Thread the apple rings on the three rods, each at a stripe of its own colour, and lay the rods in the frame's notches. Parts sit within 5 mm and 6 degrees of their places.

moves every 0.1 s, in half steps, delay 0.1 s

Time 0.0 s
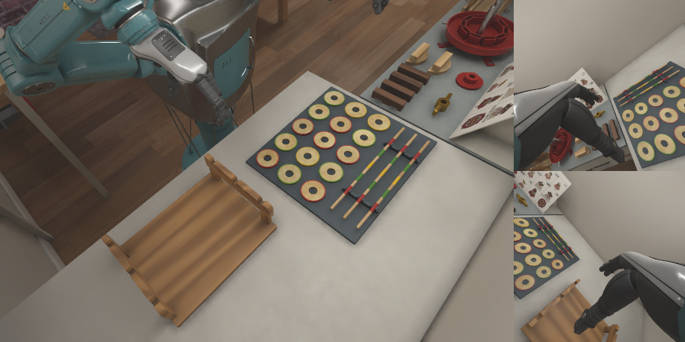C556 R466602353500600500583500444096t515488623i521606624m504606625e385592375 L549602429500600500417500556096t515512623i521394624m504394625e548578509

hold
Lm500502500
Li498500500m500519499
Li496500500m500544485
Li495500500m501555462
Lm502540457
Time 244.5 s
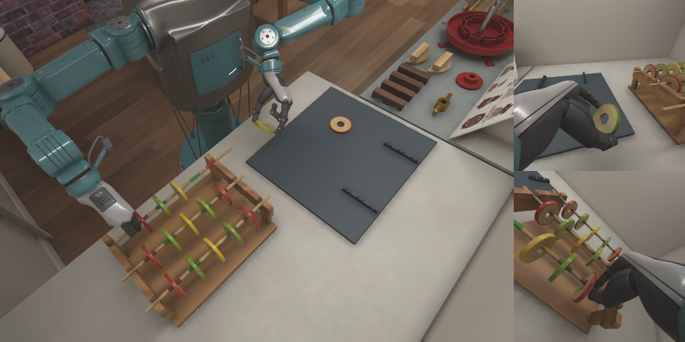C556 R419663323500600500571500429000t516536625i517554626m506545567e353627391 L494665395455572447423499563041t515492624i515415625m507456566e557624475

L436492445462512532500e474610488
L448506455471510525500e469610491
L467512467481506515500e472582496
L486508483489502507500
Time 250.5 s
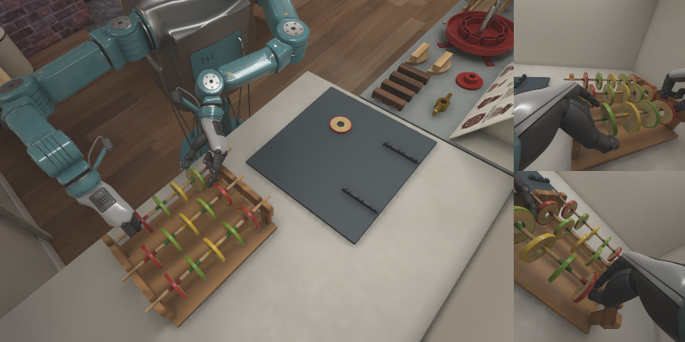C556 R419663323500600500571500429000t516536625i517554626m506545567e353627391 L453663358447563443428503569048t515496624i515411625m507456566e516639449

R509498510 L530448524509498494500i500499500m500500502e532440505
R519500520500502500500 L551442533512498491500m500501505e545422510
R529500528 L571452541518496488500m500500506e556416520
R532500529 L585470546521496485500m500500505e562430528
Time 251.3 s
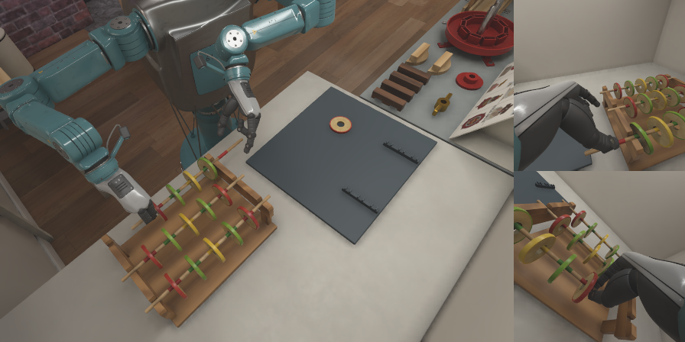C556 R427663331500600500570500429000t516536625i517554626m506545567e353627391 L478649373461580455424501565048t515496624i515410625m507456573e535617457

L591528544521496485500
L591530544521494485500
R498498499 L591530544521494485500
R492500494 L589532545521496485500e542496539
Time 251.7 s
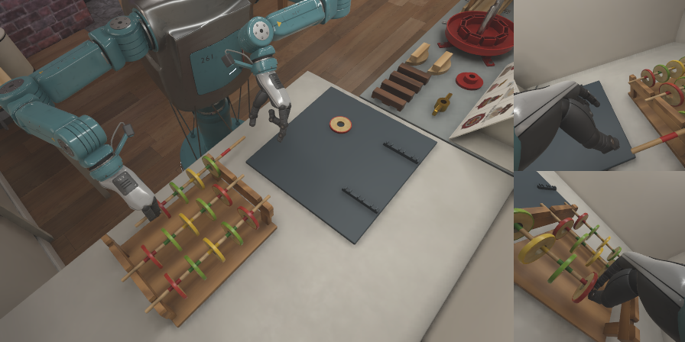C556 R428663332500600500570500429000t516536625i517554626m506545567e353627391 L498655383472590466422499563049t515497624i515410625m507456574e546617465

R485500487 L589532545519496483500e538492540
R479500480 L591530544519496483500
R473500473 L591530544521496485500
R470500470 L588532543521494485500
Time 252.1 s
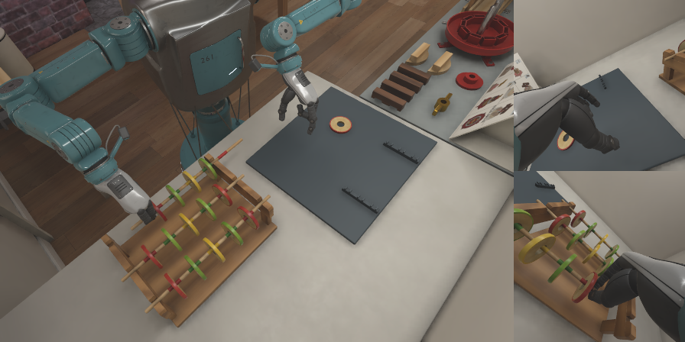C556 R426663330500600500570500429000t516536625i517554626m506545567e353627391 L518661393484596479420500560049t515497624i515410625m507456574e555616474

R473500472 L588532543519494485500
R476500477 L588534543519496485500e525498537
R487498487 L584538542516496488500
R495498495 L572540536512496491500
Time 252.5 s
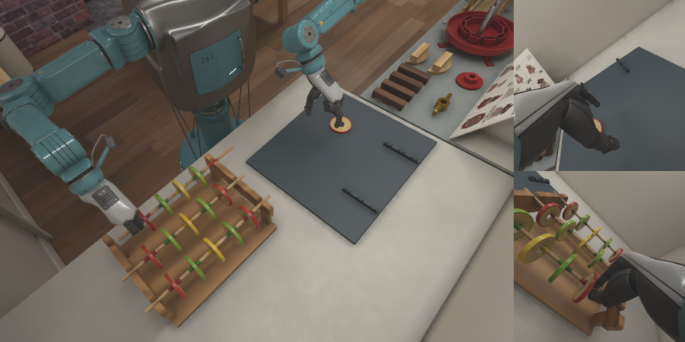C556 R420663324500600500570500429000t516536625i517554626m506545567e353627391 L537669403495600493418500558049t515497624i515410625m507456574e561617482

L556538528509498494500
L540530519
L523516511501500498500
hold
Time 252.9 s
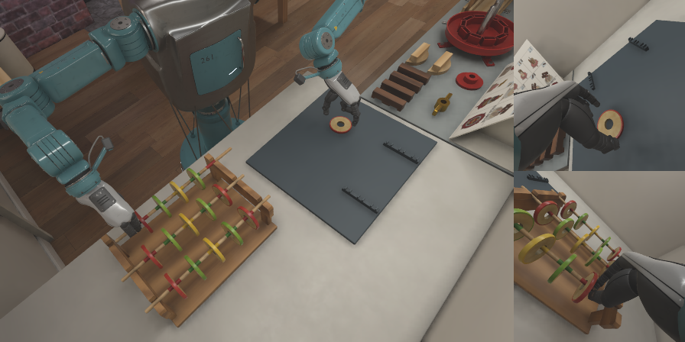C556 R419663323500600500570500429000t516536625i517554626m506545567e353627391 L550676410500600499417500556049t515497624i515410625m507456574e565620488

L500502500
hold
hold
hold
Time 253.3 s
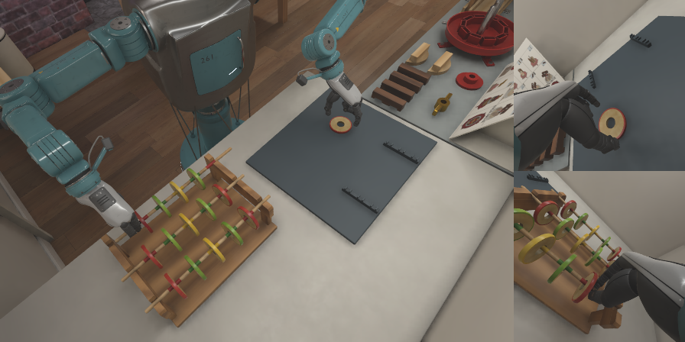C556 R419663323500600500570500429000t516536625i517554626m506545567e353627391 L551677410500600500417500556049t515497624i515410625m507456574e565621489

hold
hold
hold
hold
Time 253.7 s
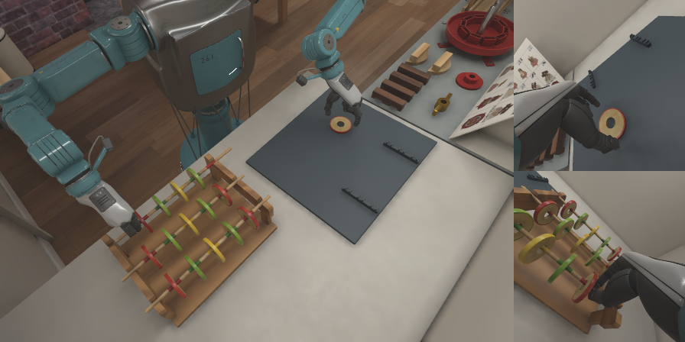C556 R419663323500600500570500429000t516536625i517554626m506545567e353627391 L551677410500600500417500556049t515497624i515410625m507456574e565621489

hold
hold
hold
hold
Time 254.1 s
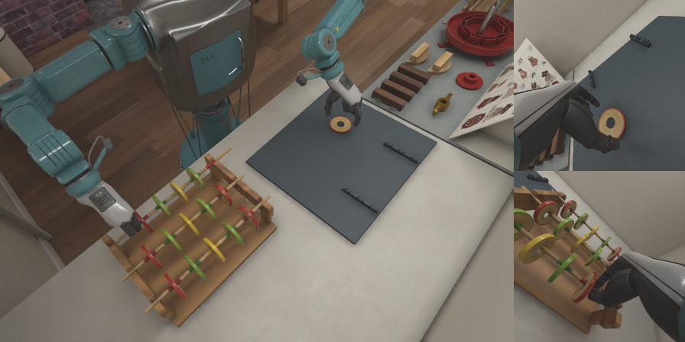C556 R419663323500600500570500429000t516536625i517554626m506545567e353627391 L551677410500600500417500556049t515497624i515410625m507456574e565621489

hold
hold
hold
hold
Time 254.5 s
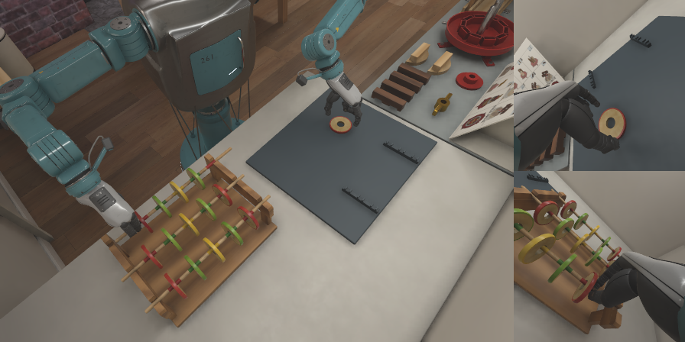C556 R419663323500600500570500429000t516536625i517554626m506545567e353627391 L551677410500600500417500556049t515497624i515410625m507456574e565621489

hold
hold
hold
hold
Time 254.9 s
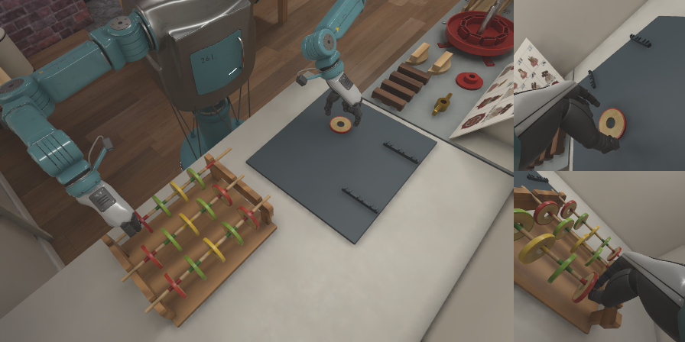C556 R419663323500600500570500429000t516536625i517554626m506545567e353627391 L551677410500600500417500556049t515497624i515410625m507456574e565621489

hold
hold
hold
hold
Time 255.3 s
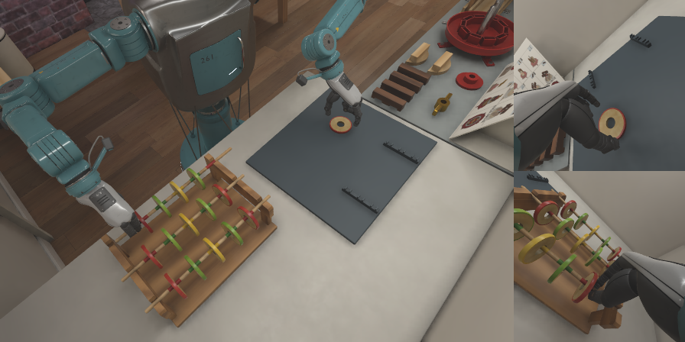C556 R419663323500600500570500429000t516536625i517554626m506545567e353627391 L551677410500600500417500556049t515497624i515410625m507456574e565621489

hold
hold
hold
hold
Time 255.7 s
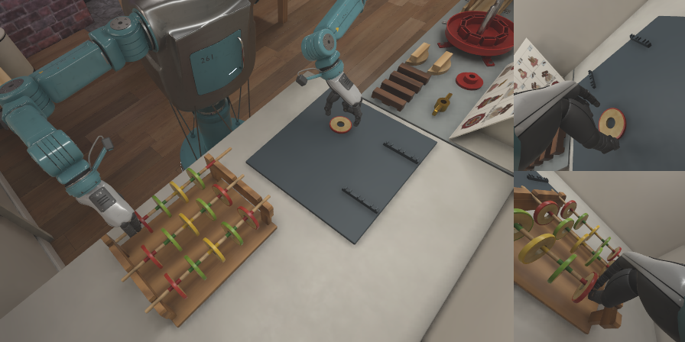C556 R419663323500600500570500429000t516536625i517554626m506545567e353627391 L551677410500600500417500556049t515497624i515410625m507456574e565621489

hold
hold
hold
hold
